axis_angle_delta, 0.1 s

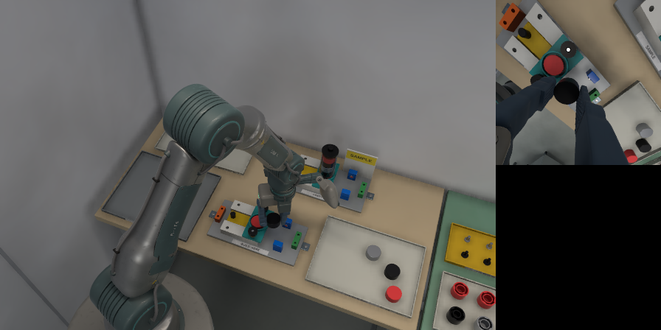R 474 -94 100, -1 0 -100, 66 -76 0, 38. Base. Camera -148 -421 1261, 50 35 -79, 55 -84 -2

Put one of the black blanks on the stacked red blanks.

position: -0.5 4.0 -0.6; rotation: 0.94 0.33 -0.06 0.5; gripper: 2.9
base: 0.0 0.0 0.0
